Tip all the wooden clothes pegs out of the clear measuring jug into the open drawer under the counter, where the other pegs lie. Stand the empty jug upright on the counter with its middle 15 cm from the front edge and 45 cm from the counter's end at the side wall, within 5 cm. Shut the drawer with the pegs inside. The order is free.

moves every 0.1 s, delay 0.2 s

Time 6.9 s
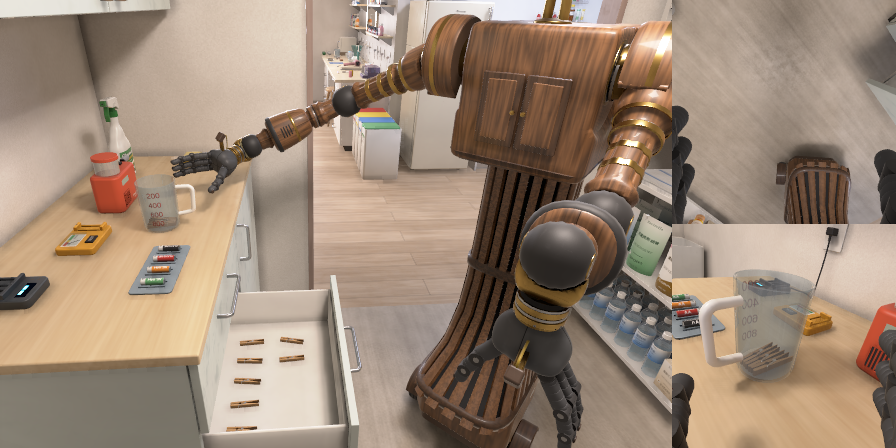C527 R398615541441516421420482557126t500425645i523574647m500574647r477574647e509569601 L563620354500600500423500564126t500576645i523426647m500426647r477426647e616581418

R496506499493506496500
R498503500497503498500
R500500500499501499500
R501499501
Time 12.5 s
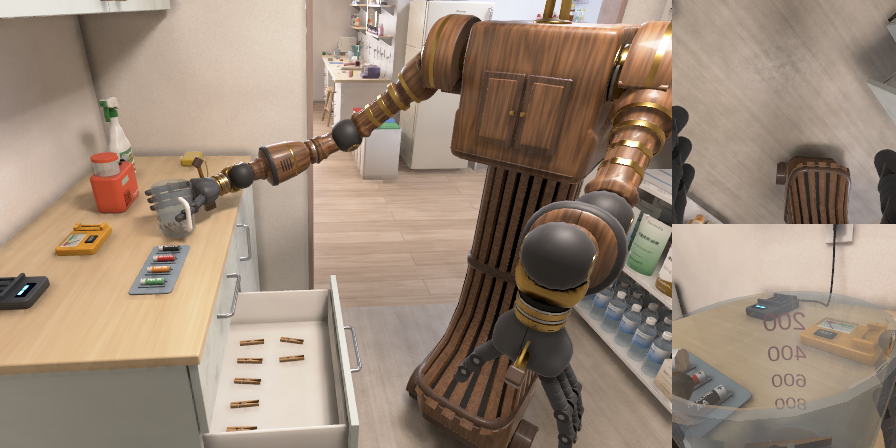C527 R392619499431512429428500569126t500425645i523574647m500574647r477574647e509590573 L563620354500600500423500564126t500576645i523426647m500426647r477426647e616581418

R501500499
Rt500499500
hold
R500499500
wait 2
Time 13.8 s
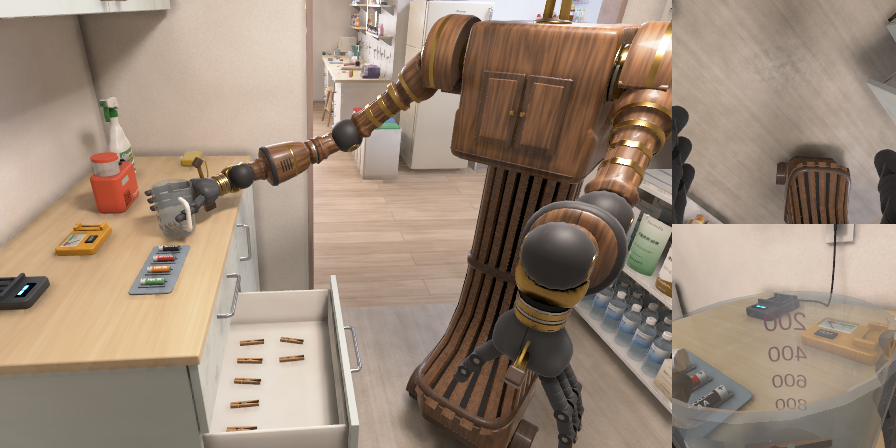C527 R392619499431512429428500569126t500424645i523574647m500574647r477574647e509590573 L563620354500600500423500564126t500576645i523426647m500426647r477426647e616581418

hold
Rt500502500
hold
Rt500501499
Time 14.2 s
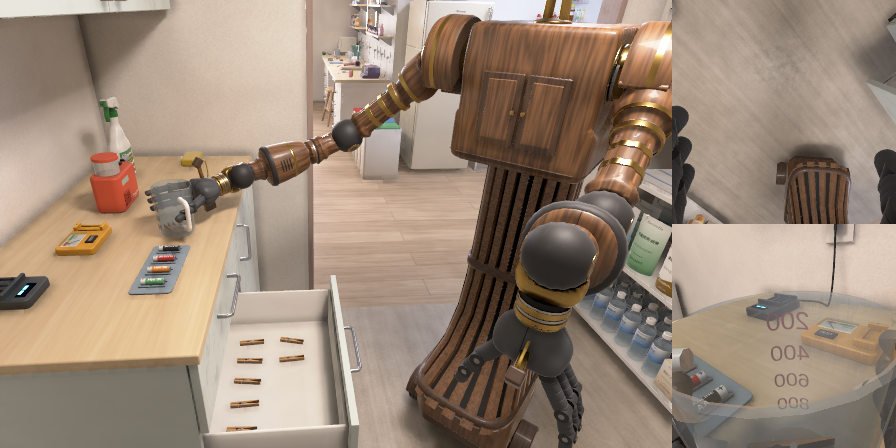C527 R392619499431512429428500569126t500424645i523574647m500574647r477574647e509590573 L563620354500600500423500564126t500576645i523426647m500426647r477426647e616581418

Rt500499499
hold
Rt500498499
hold
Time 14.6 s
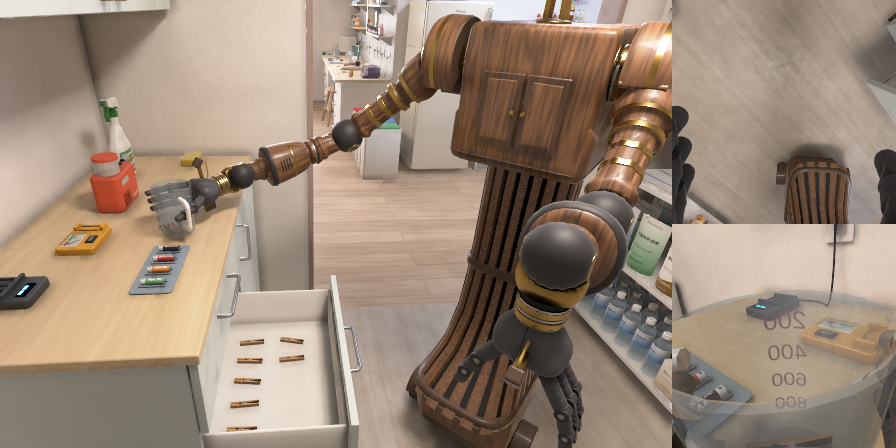C527 R392619499431512429428500569126t500426645i523574647m500574647r477574647e509590573 L563620354500600500423500564126t500576645i523426647m500426647r477426647e616581418

hold
hold
Rt500499500
hold
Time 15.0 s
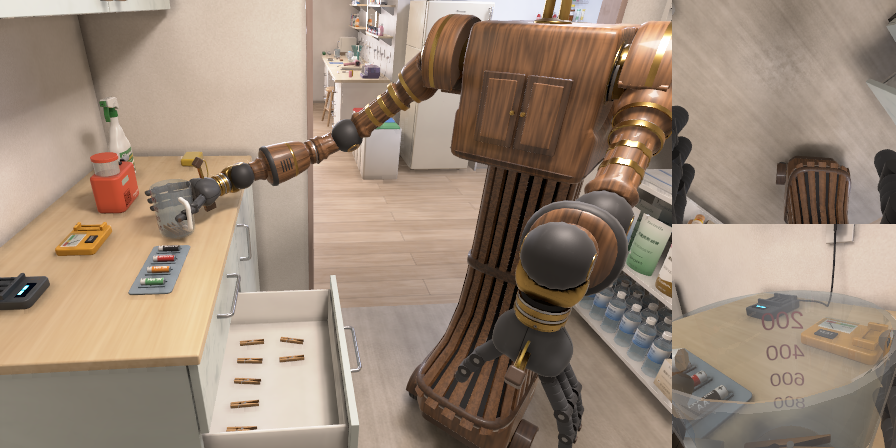C527 R392619499431512429428500569126t500425645i523574647m500574647r477574647e509590573 L563620354500600500423500564126t500576645i523426647m500426647r477426647e616581418

Rt500499500
hold
Rt500501500
hold
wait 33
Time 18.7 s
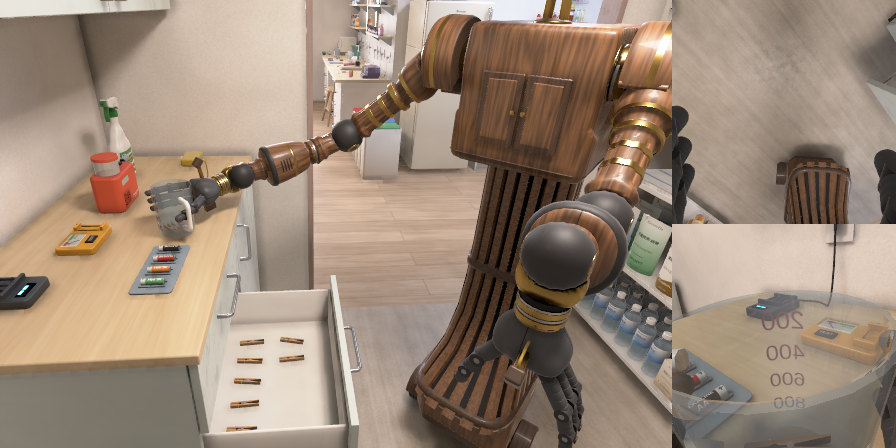C527 R392619499431512429428500569126t500425645i523574647m500574647r477574647e509590573 L563620354500600500423500564126t500576645i523426647m500426647r477426647e616581418

hold
hold
hold
hold
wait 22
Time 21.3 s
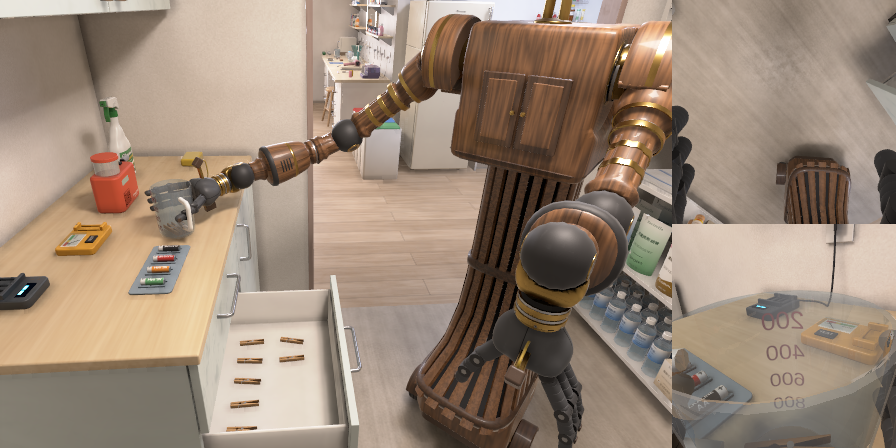C527 R392619499431512429428500569126t500425645i523574647m500574647r477574647e509590573 L563620354500600500423500564126t500576645i523426647m500426647r477426647e616581418

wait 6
Rt500506500i500495500m500495500r500495500
hold
hold
Rt500504500i500496500m500496500r500496500
Rt500503500i500496500m500496500r500496500
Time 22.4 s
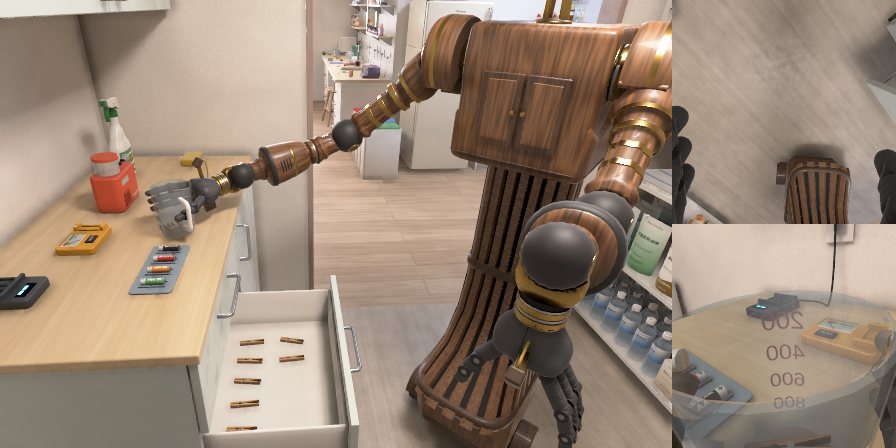C527 R392619499431512429428500569121t500430645i523569647m500569647r477569647e509590573 L563620354500600500423500564126t500576645i523426647m500426647r477426647e616581418

Rt500503500i500496500m500496500r500496500
Rt500503500i500496500m500496500r500496500
Rt500503500i500496500m500496500r500496500
Rt500503500i500496500m500496500r500496500
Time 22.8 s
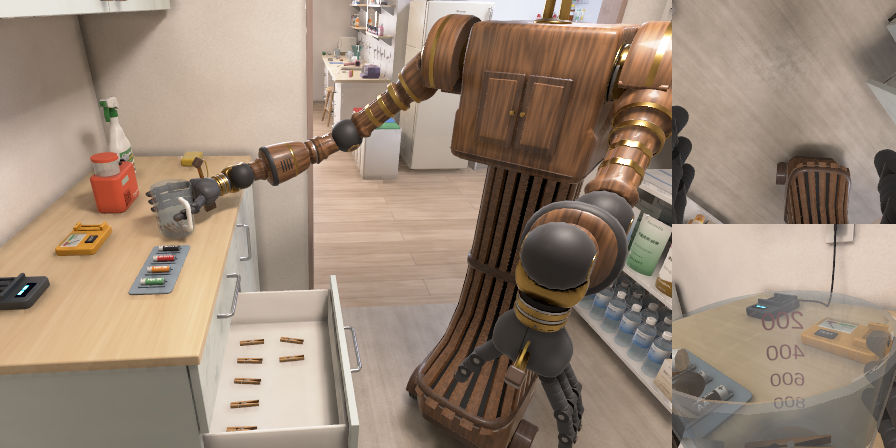C527 R392619499431512429428500569114t500433645i523565647m500565647r477565647e509590573 L563620354500600500423500564126t500576645i523426647m500426647r477426647e616581418

Rt500503500i500496500m500496500r500496500
Rt500503500i500496500m500496500r500496500
Rt500503500i500496500m500496500r500496500
Rt500503500i500496500m500496500r500496500
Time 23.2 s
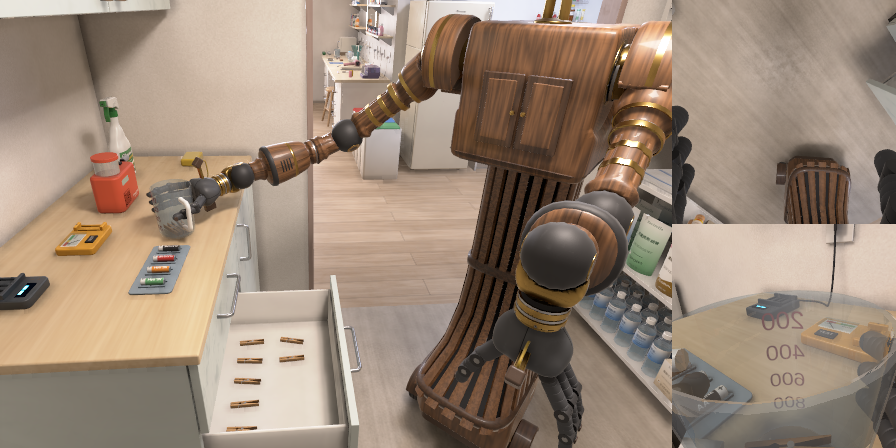C527 R392619499431512429428500569105t500437645i523560647m500560647r477560647e509590573 L563620354500600500423500564126t500576645i523426647m500426647r477426647e616581418

Rt500503500i500496500m500496500r500496500
Rt500503500i500496500m500496500r500496500
Rt500504500i500496500m500496500r500496500
Ri500496500m500496500r500496500
Rt500504500i500496500m500496500r500496500
Rt500504500i500496500m500496500r500496500
Rt500504500i500496500m500496500r500496500
Rt500499500i500496500m500496500r500496500
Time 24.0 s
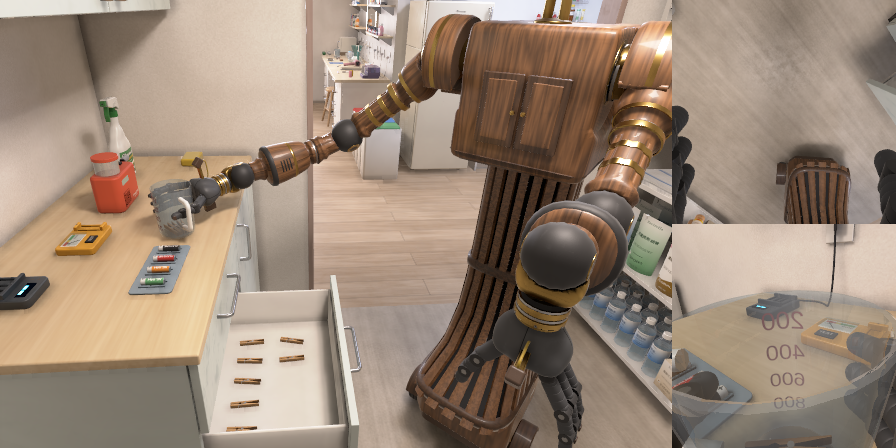C527 R392619499431512429428500569091t500443645i523551647m500551647r477551647e509590573 L563620354500600500423500564126t500576645i523426647m500426647r477426647e616581418

Ri500496500m500496500r500496500
Ri500496500m500496500r500496500
Ri500495500m500495500r500495500
Ri500501500m500501500
